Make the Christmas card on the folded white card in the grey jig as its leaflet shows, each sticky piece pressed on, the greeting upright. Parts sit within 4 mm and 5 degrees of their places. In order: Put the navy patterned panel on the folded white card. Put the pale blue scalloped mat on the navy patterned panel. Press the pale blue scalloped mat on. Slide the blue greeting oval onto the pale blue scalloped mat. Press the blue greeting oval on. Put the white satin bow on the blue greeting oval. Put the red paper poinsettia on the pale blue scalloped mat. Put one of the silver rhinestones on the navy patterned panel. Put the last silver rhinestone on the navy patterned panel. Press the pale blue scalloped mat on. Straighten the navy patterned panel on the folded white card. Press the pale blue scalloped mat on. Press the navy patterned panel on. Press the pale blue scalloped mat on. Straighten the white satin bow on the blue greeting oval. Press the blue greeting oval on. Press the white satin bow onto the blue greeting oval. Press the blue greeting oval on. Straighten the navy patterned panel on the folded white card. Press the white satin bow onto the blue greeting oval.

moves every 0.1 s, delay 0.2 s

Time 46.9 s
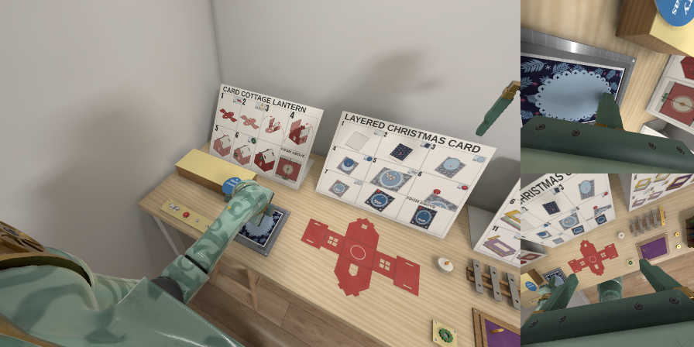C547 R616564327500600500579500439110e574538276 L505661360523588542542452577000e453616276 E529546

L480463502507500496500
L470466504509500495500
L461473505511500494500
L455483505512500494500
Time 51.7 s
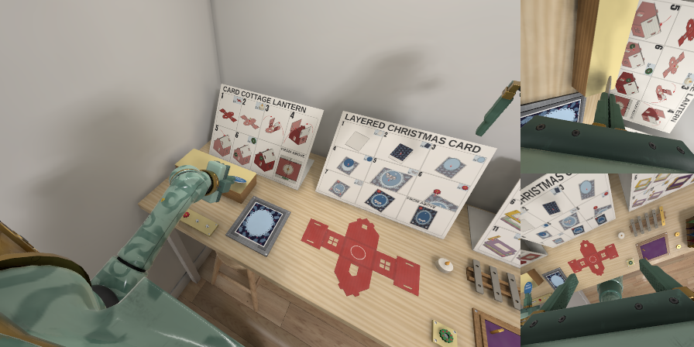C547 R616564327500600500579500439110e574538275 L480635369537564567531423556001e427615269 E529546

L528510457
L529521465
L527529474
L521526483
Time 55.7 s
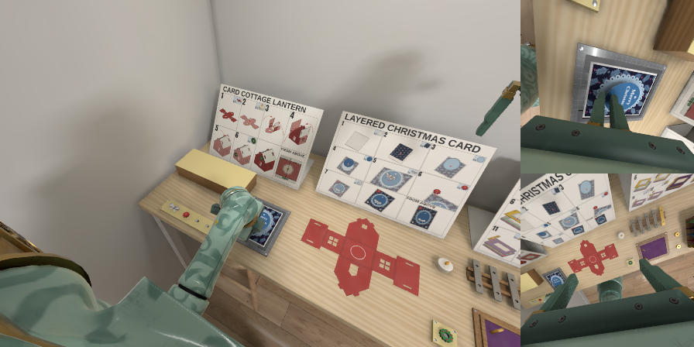C547 R616564327500600500579500439110e574538276 L495660342514596525546471584009e458617264 E529546

L500502499490500506500
L500501499490500505500
L500501499491500505500
L500501500493500504500
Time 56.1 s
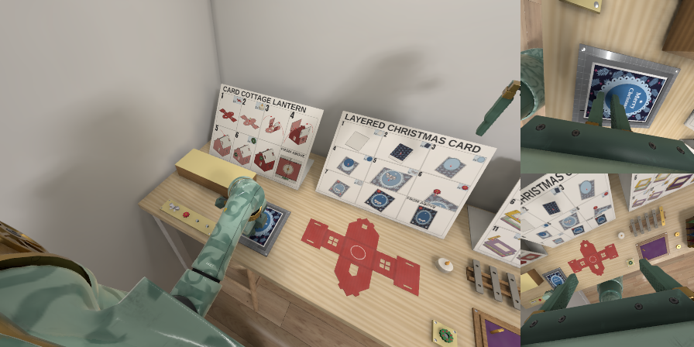C547 R616564327500600500579500439110e574538276 L495661342506599511548488587013e465615271 E529546

L500500500495500503500
L500500499497500502500
hold
hold
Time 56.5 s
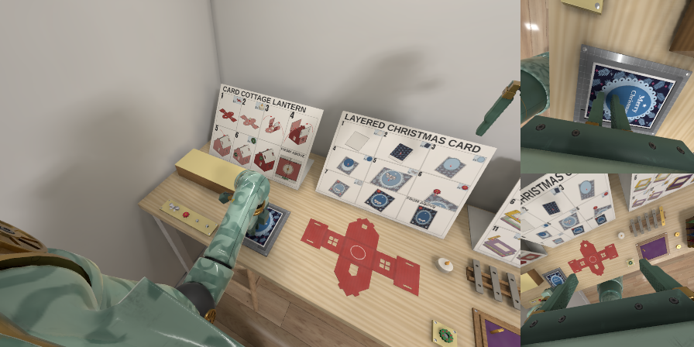C547 R616564327500600500579500439110e574538275 L495662342501600501548499588013e469613274 E529546

hold
L500499500
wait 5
L499500500
hold
hold
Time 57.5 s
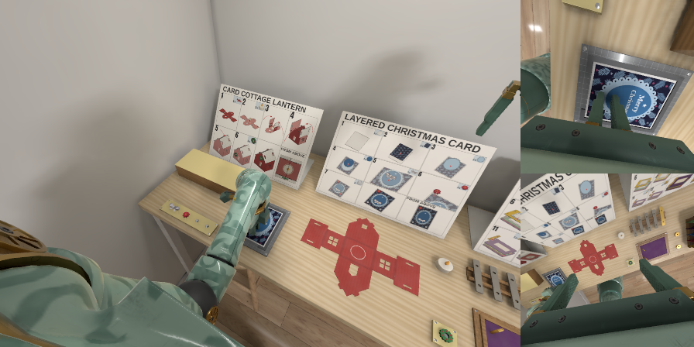C547 R616564327500600500579500439110e574538275 L495662342500600501548499588013e469613274 E529546

hold
L500502500
L500504500
hold
L499503499
hold
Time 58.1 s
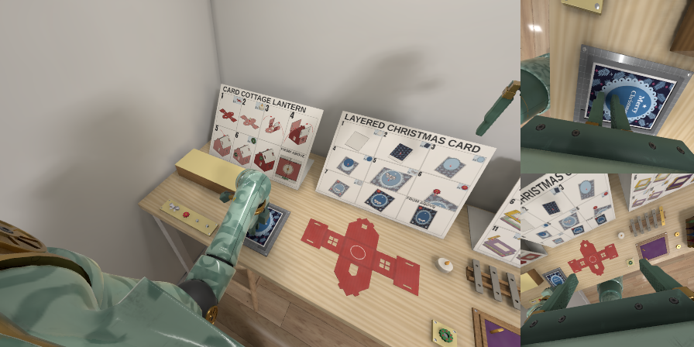C547 R616564327500600500579500439110e574538276 L495662343500600501548499588013e469613275 E529546

hold
L497495500499502500500e498500502
L494486501499506500500e496500504
L489481504500511500500e495500505
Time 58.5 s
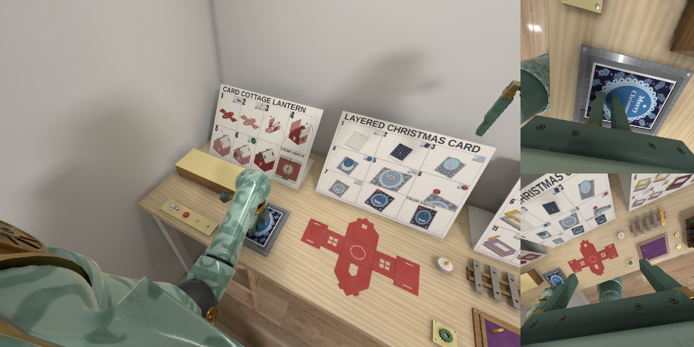C547 R616564327500600500579500439110e574538276 L495662342500600501549499587013e468613275 E529546

L484482505500516501500e493501505
L479487507500518500500
L475492508500518500540
L472497509499518500540
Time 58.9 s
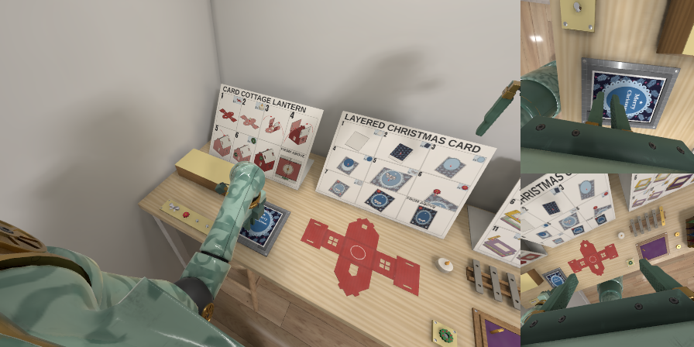C547 R616564327500600500579500439110e574538276 L490655344500600501564499577013e465614277 E529546

L471499509499518500523
L471499509500518500500
L471500509500518500500
L472500509500518500500e471499510
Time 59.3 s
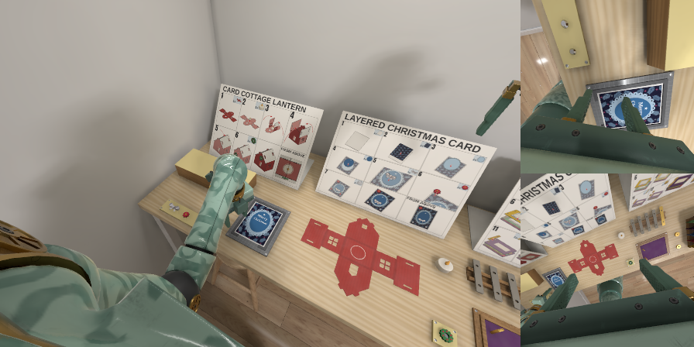C547 R616564327500600500579500439110e574538275 L478654348500600500582500557054e456614280 E529546

L471500509500518500500
L471500509500518500500
L471499509499518500500
L471499509500518500500
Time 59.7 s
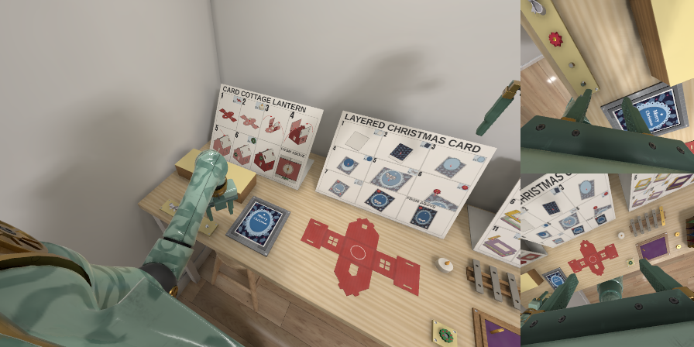C547 R616564327500600500579500439110e574538275 L465654352500600500595500532054e444614284 E529546

L471499509500519500500
L471500509500519500500
L471500509500518500500
L471499508500518500500
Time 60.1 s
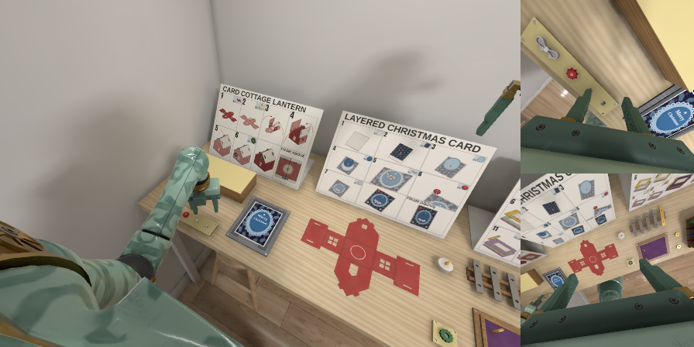C547 R616564327500600500579500439110e574538275 L453654356500600500600500505054e433611287 E529546

L471499509500518500500
L471499509500518499500
L471499509500518499500
L470501509500517500500
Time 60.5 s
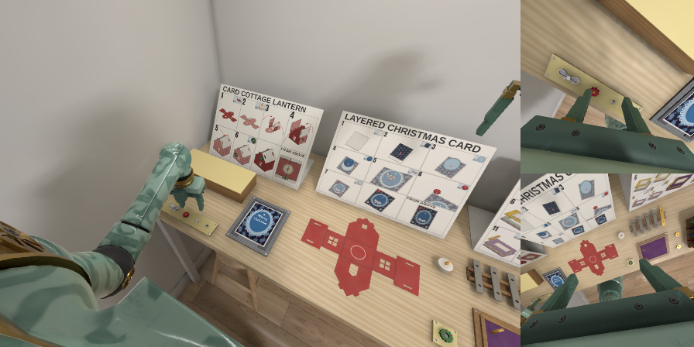C547 R616564327500600500579500439110e574538275 L441654360500600500597500477054e423607290 E529546

L470503509500516500500
L475505507500511500500
L481506505500506500500
L490505503
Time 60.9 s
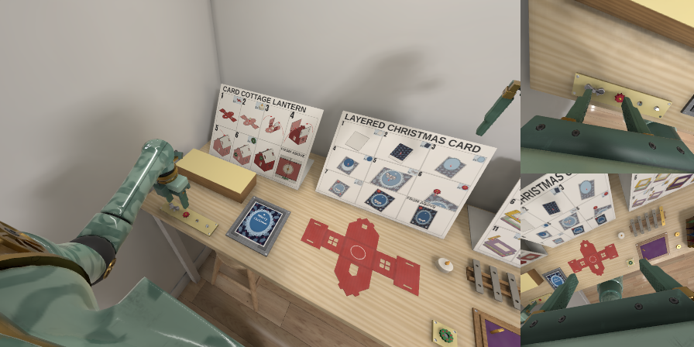C547 R616564327500600500579500439110e574538275 L428655364501600500589499454054e416603293 E529546

L496501501501501501500
hold
hold
hold
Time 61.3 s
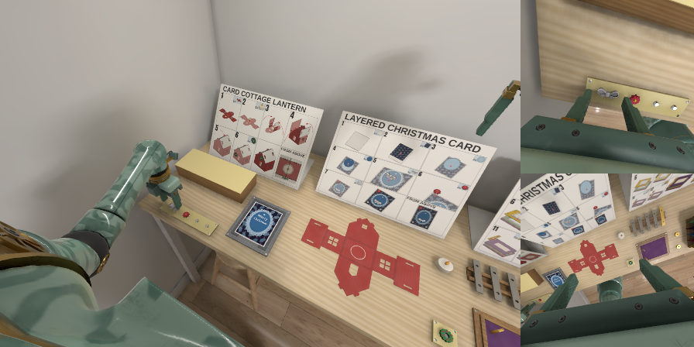C547 R616564327500600500579500439110e574538275 L424656365500600500587500451054e415602293 E529546

L501507499
L501514499
L501515500
L500511500
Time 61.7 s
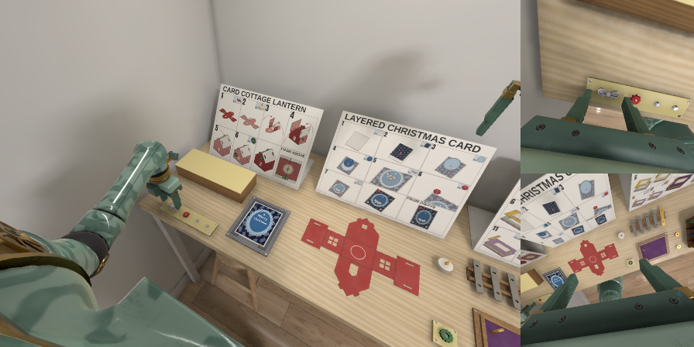C547 R616564327500600500579500439110e574538275 L425658365500600500587500451054e416602293 E529546

L500506499
hold
hold
L500500500500500500482
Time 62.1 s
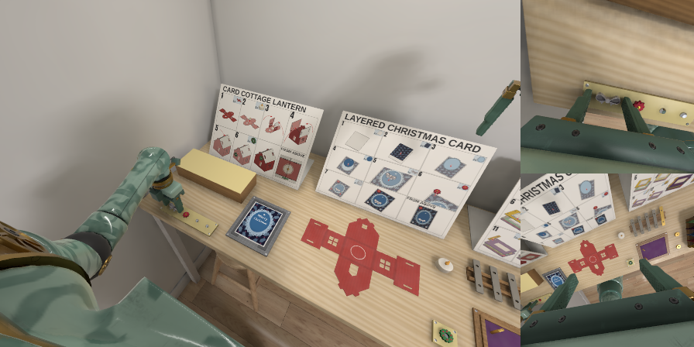C547 R616564327500600500579500439110e574538275 L425663365500600500587500451054e416603293 E529546

hold
hold
L499499500500499500493
hold
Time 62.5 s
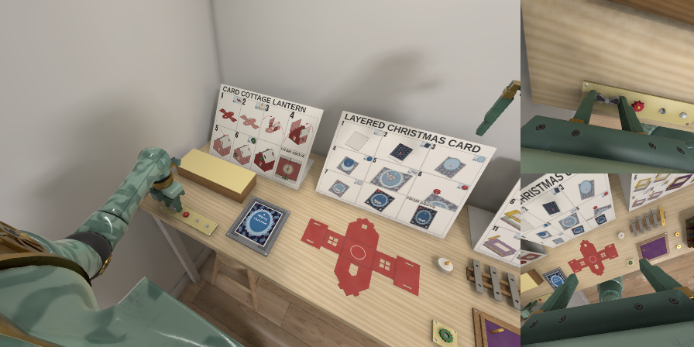C547 R616564327500600500579500439110e574538276 L425663365500600500587500451040e416603293 E529546

L500500500500500500500
hold
hold
hold
L504489498
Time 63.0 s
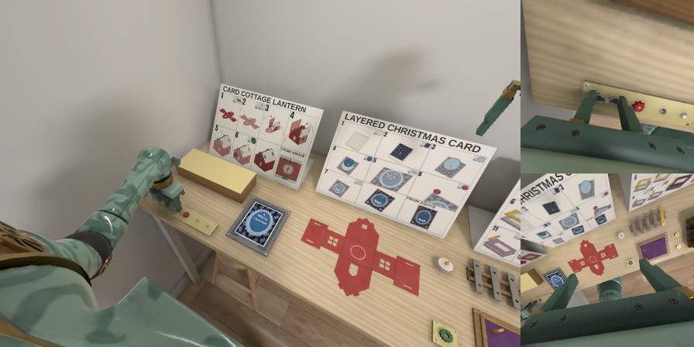C547 R616564327500600500579500439110e574538276 L425663365500600500588500452040e417603293 E529546

L512479496
L527479492
L542485489
L551491487e524512495
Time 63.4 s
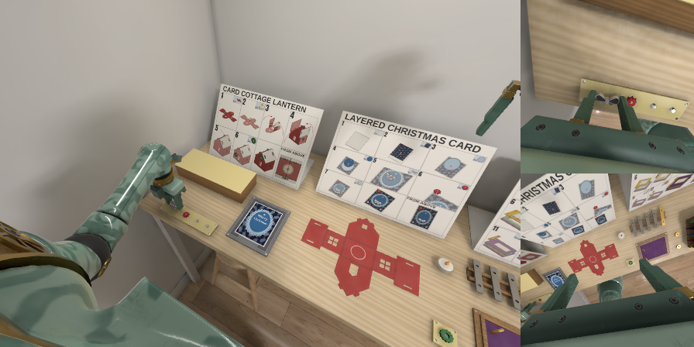C547 R616564327500600500579500439110e574538275 L430656363500600500588500452040e417604292 E529546

L553497486e528512495
L554500485
L554500485
L554499485
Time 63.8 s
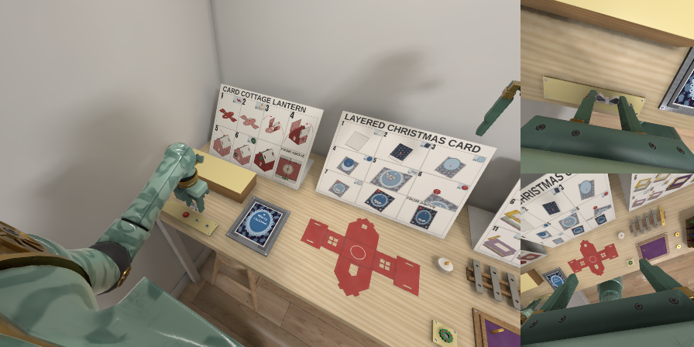C547 R616564327500600500579500439110e574538275 L452654357500600500588500452040e428609290 E529546

L553499485
L553500485
L553501485
L551503486
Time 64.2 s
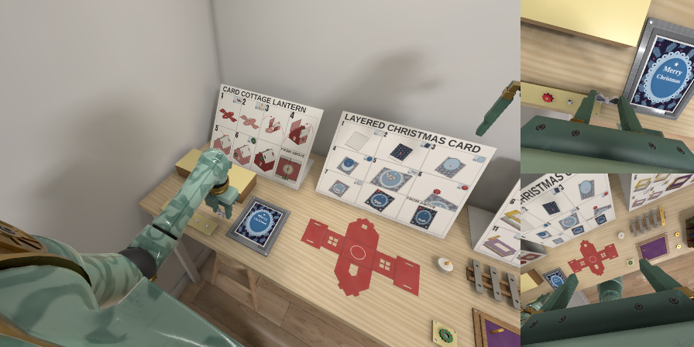C547 R616564327500600500579500439110e574538275 L475654351500600500588500452040e441611289 E529546

L546506487
L534508491
L521509494
L509506497
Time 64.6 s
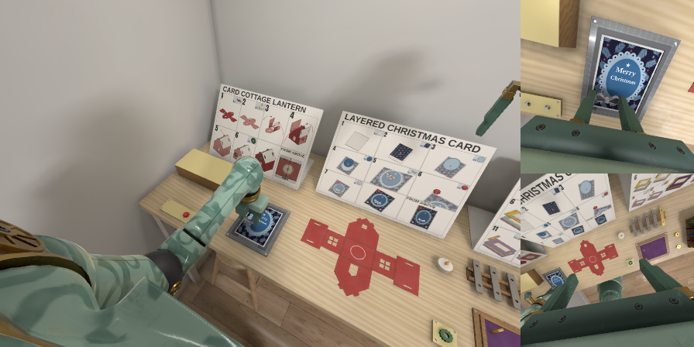C547 R616564327500600500579500439110e574538275 L494657346500600499588500452040e452612288 E529546

hold
hold
hold
hold
L500505499
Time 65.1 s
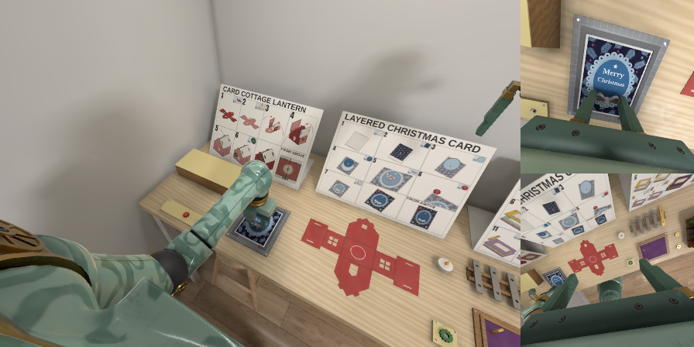C547 R616564327500600500579500439110e574538275 L497658345500600500588499452040e453612288 E529546

L501509499
L501509499
L500507500
L499504500
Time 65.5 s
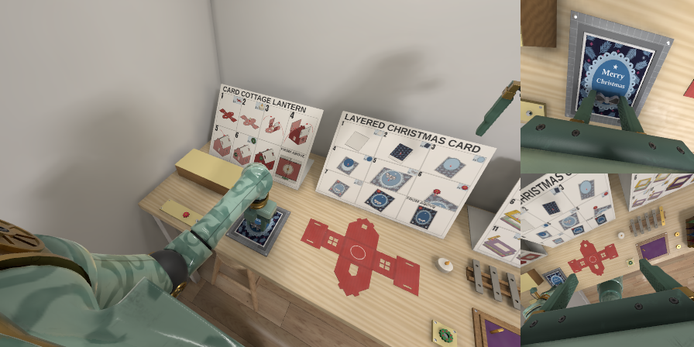C547 R616564327500600500579500439110e574538275 L497661345500600499588500452040e453612288 E529546

hold
hold
L500501500500500500510
L500501500500500500508
hold
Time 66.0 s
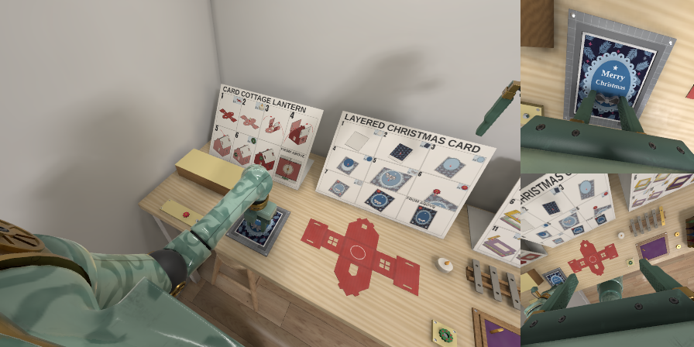C547 R616564327500600500579500439110e574538276 L497662345500600500588499452040e452612289 E529546

L499501499
L499500499
L499495499
L500489499
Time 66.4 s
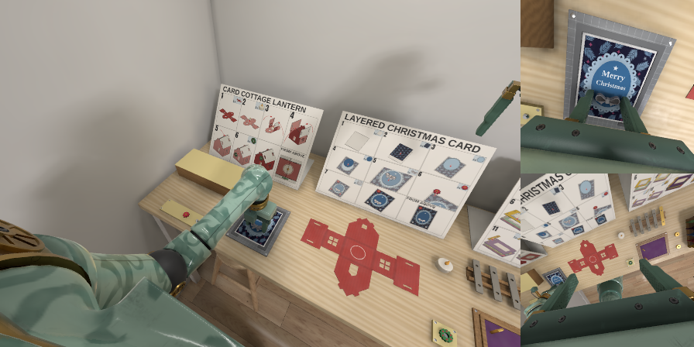C547 R616564327500600500579500439110e574538276 L497662345501600500588499452048e452612288 E529546

L500489500
L500492500500500500460
L500497500500500500460
L500500500500500500461
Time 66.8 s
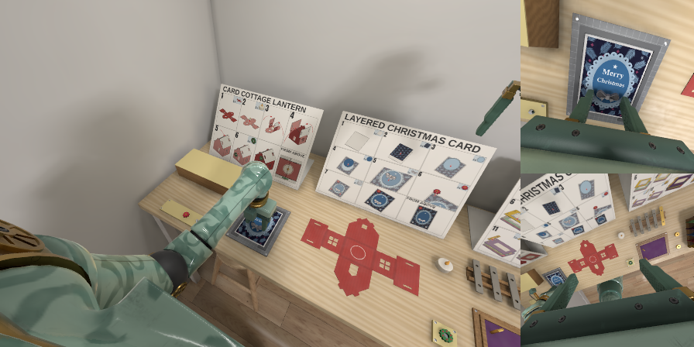C547 R616564327500600500579500439110e574538276 L497658345500600500588499452039e453612288 E529546

L500501499
L500501499
L500502499
L500503500
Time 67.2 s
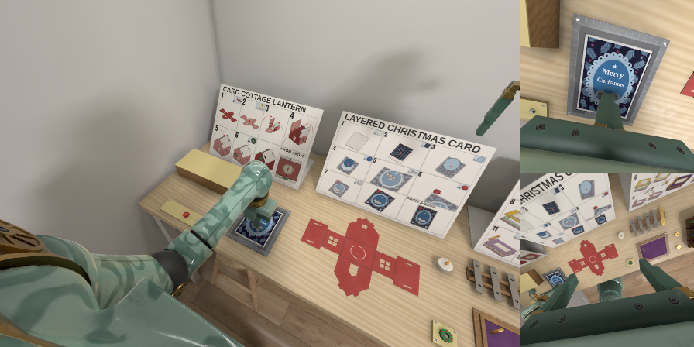C547 R616564327500600500579500439110e574538275 L497659345500600500588499452000e453612288 E529546

L500505500
L500505500
hold
hold
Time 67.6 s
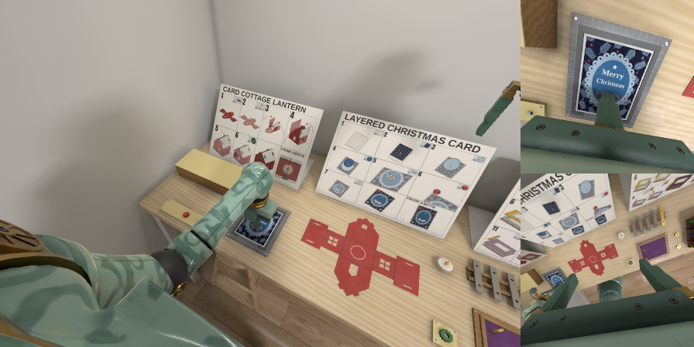C547 R616564327500600500579500439110e574538276 L497660346500600500588499452000e453612289 E529546

hold
L494494500
L487485502
L472483506
L458488508500500500534
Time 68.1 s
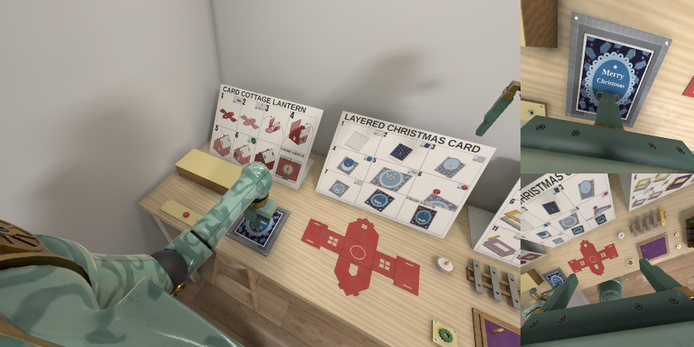C547 R616564327500600500579500439110e574538275 L496658345501600500587499452000e452612288 E529546

L449494509
L447498510
L448499510
L448499510
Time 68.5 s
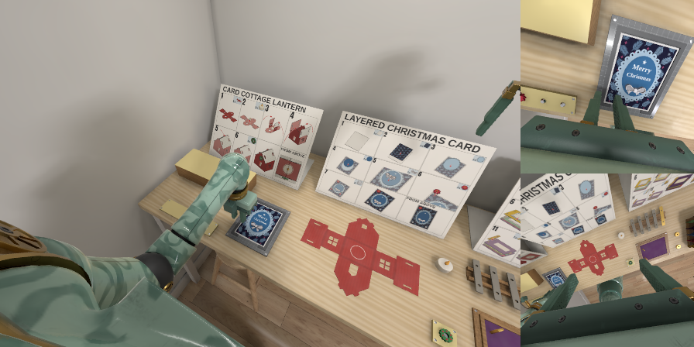C547 R616564327500600500579500439110e574538276 L478654349501600500587499451034e441612287 E529546

L447499510
L447500509
L450502509
L455504508
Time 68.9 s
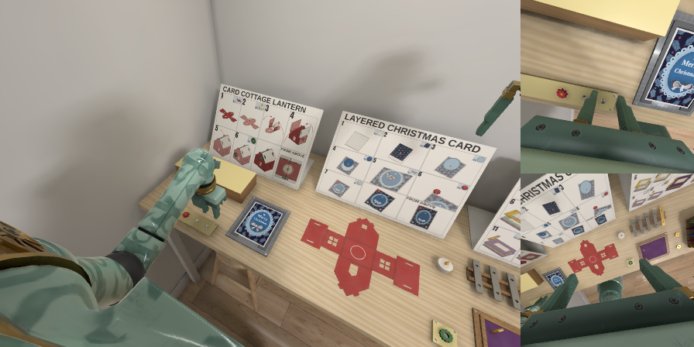C547 R616564327500600500579500439110e574538276 L455654353501600500587499451034e427610287 E529546

L466505506
L478506504
L489504502
hold
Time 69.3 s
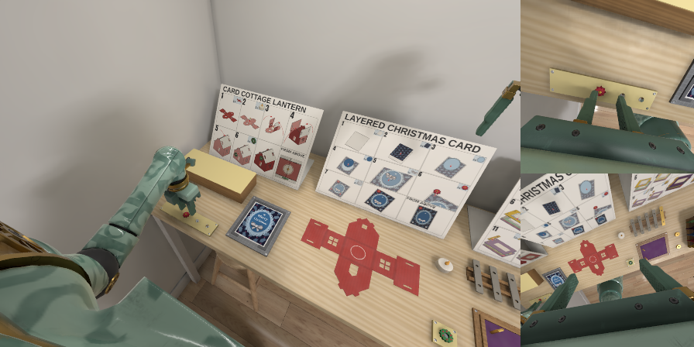C547 R616564327500600500579500439110e574538275 L438656357501600500587499451034e419607287 E529546

hold
hold
hold
hold
L501507500
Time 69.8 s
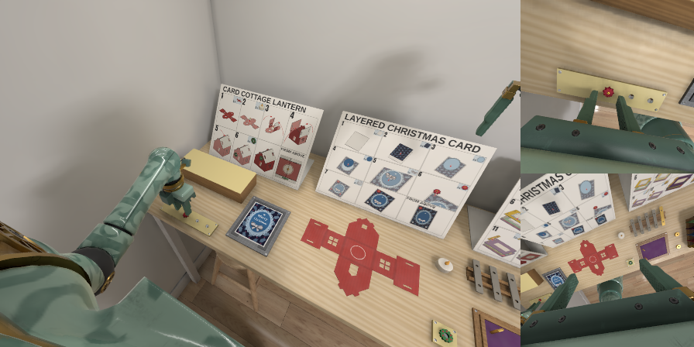C547 R616564327500600500579500439110e574538275 L436657357500600500587500451034e419607287 E529546

L502513500
L502514500
L501511500
L500506499
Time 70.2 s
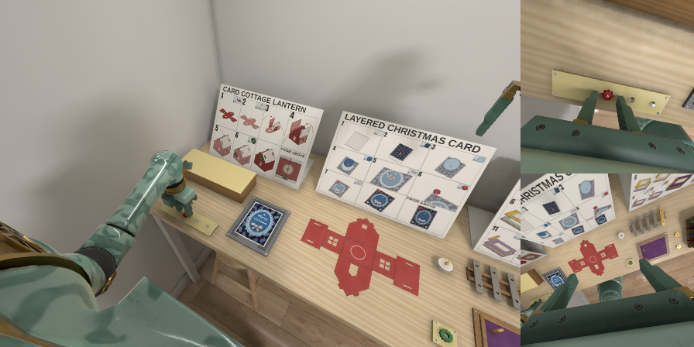C547 R616564327500600500579500439110e574538275 L437661357500600500587500452034e420607287 E529546

L500502499
hold
hold
L500500500500500500481
hold
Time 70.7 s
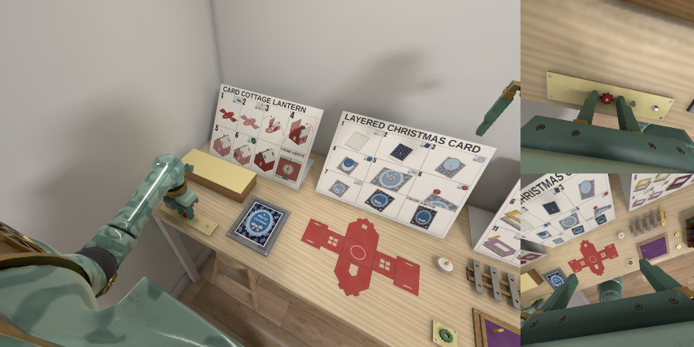C547 R616564327500600500579500439110e574538275 L437663357500600500587500451034e420607287 E529546

hold
hold
hold
L500500499500500500492
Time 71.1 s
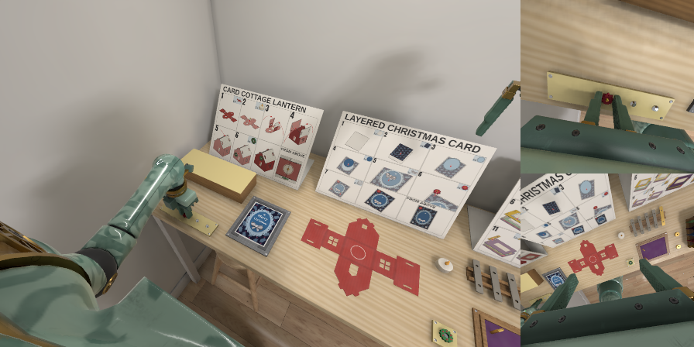C547 R616564327500600500579500439110e574538275 L437663357500600500587500451020e420607287 E529546

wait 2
L501489500
L504477501
L511465502e507500506
L519461503
L532468505
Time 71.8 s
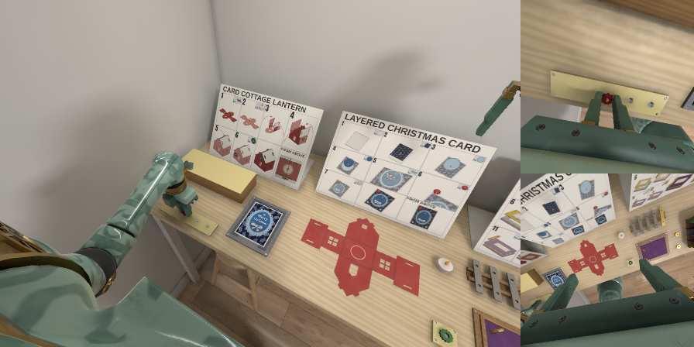C547 R616564327500600500579500439110e574538275 L439656357500600500587500451020e421607288 E529546

L543479507
L549490508
L551496507
L552499507
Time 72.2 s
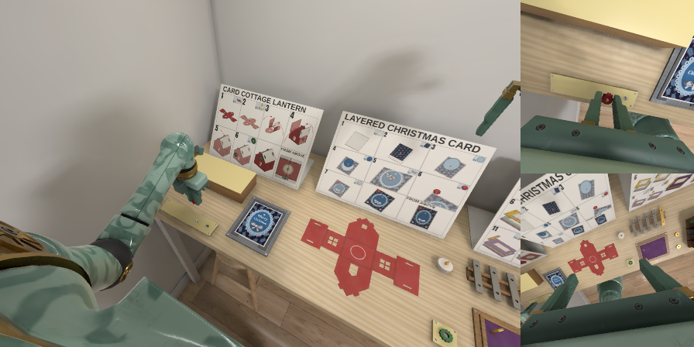C547 R616564327500600500579500439110e574538275 L453645360500600500587500451020e430607295 E529546

L551499507
L551500507
L550502507
L547509507
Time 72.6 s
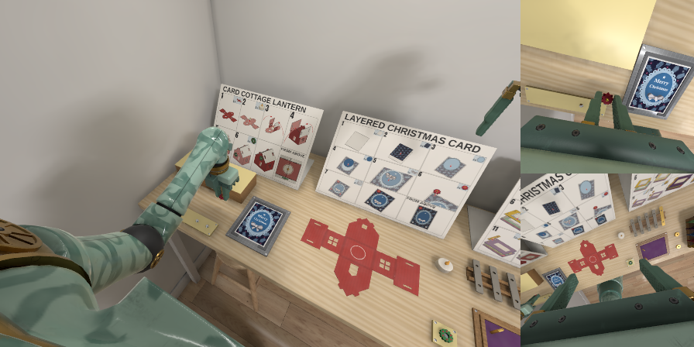C547 R616564327500600500579500439110e574538275 L475644363500600499587500451020e445605301 E529546

L543518506
L530528504
L517533502
L507528501
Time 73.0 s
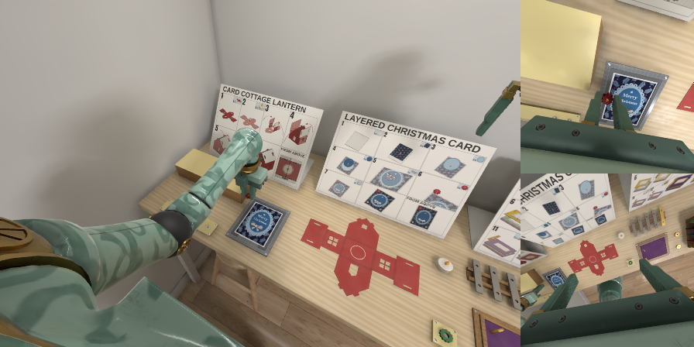C547 R616564327500600500579500439110e574538275 L494650366500600499587500451020e456601306 E529546

L502519500
L500514499
L499512499501500500500
L499507500
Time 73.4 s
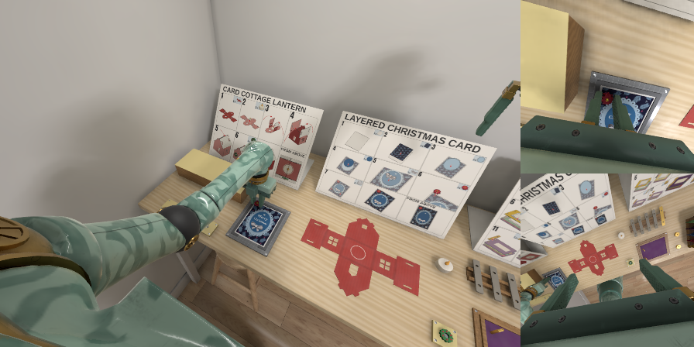C547 R616564327500600500579500439110e574538275 L498661366500600499587500451020e458600306 E529546

hold
hold
hold
L499503499500500500510
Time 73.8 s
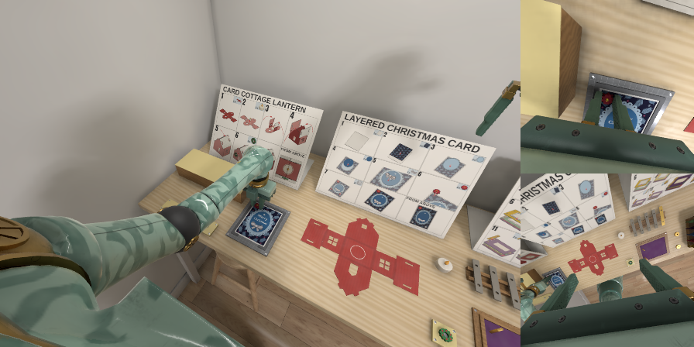C547 R616564327500600500579500439110e574539276 L498663367500600501588500452020e457600307 E529546

L499503500500500500508
hold
L499503500
L499500500
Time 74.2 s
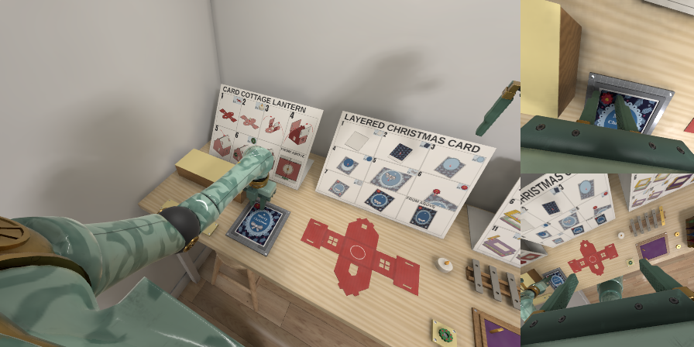C547 R616564327500600500579500439110e574538276 L498663367500600501588500452028e457600307 E529546

L499494500
L499491500
L500491499
L500495499499500500472
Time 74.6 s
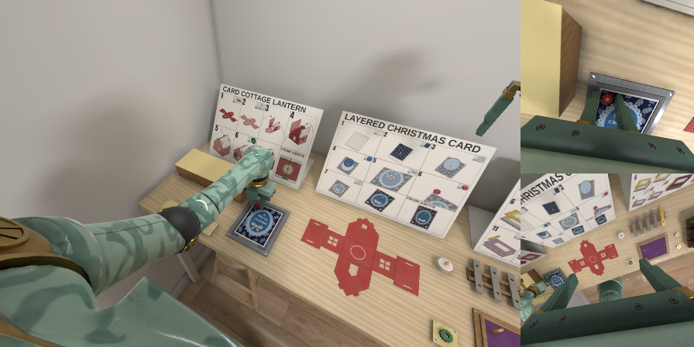C547 R616564327500600500579500439110e574538275 L498661366500600500587500452028e457600306 E529546

hold
L500501500
L500504500
L500505499
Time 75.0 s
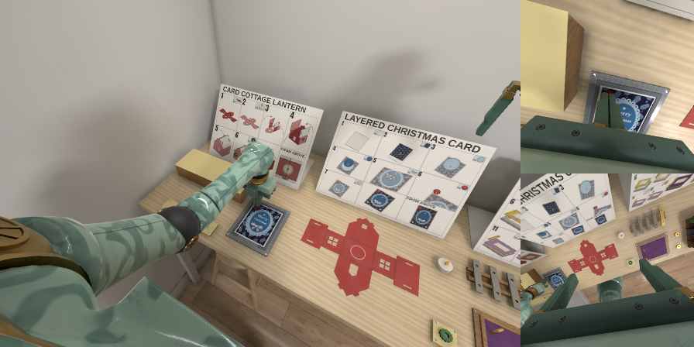C547 R616564327500600500579500439110e574538275 L498660366500600500588500452000e457600306 E529546

L500505499
L500504500
hold
hold
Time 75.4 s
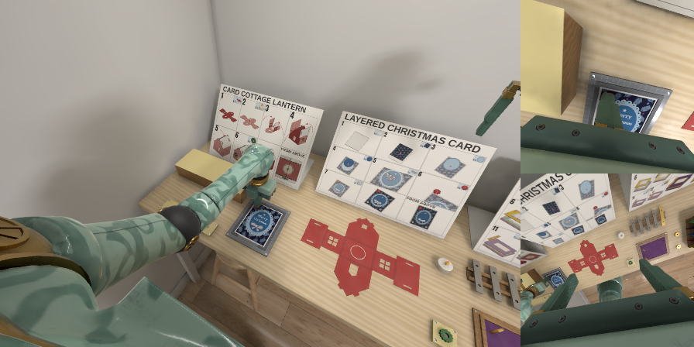C547 R616564327500600500579500439110e574538276 L498661367500600500587500452000e458600307 E529546

hold
L497491499
L493478498
L485465496
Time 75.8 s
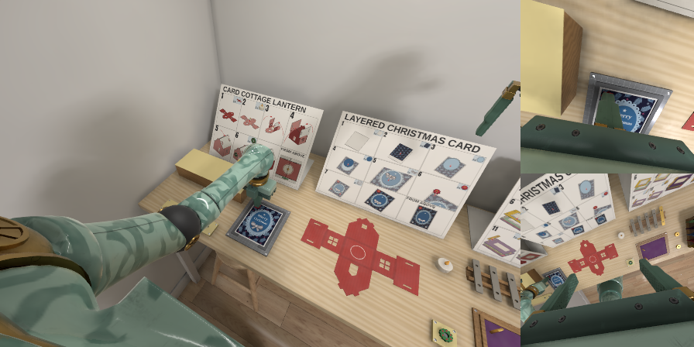C547 R616564327500600500579500439110e574538276 L497660366500600499587500451000e457600306 E529546

L476460492
L462470488500500500500
L452484485500500500523
L446494484
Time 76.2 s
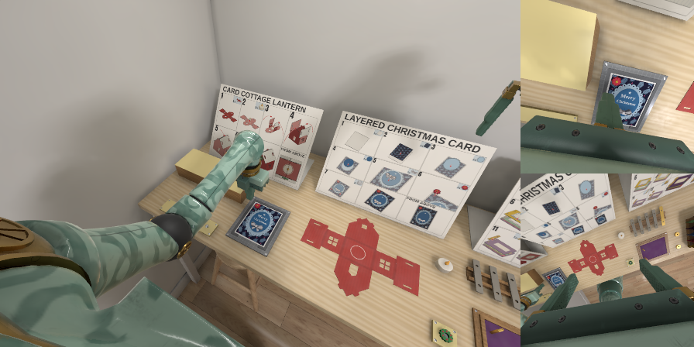C547 R616564327500600500579500439110e574538276 L487646363501600500587500451000e451604302 E529546

L445498484
L445501483
L446505483
L452515485
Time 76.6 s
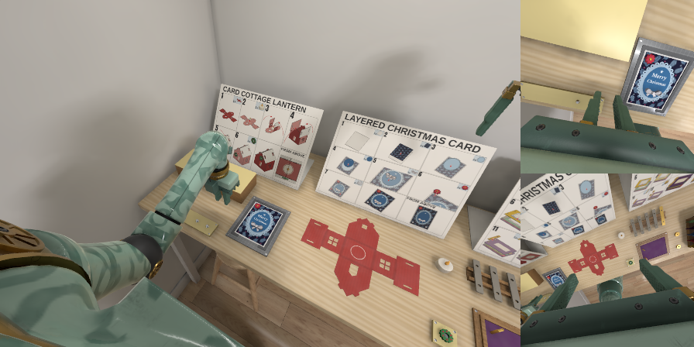C547 R616564327500600500579500439110e574538275 L465645356501600501587500452023e435609292 E529546

L461524488
L474525492
L486520496
L494511498
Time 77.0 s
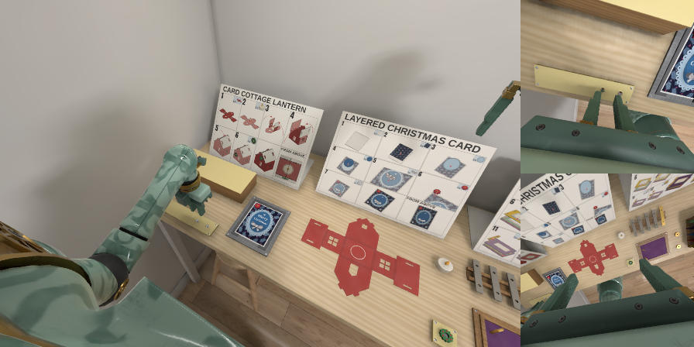C547 R616564327500600500579500439110e574538275 L449653351501600500587499451023e424610284 E529546

hold
L500500499
hold
hold
hold
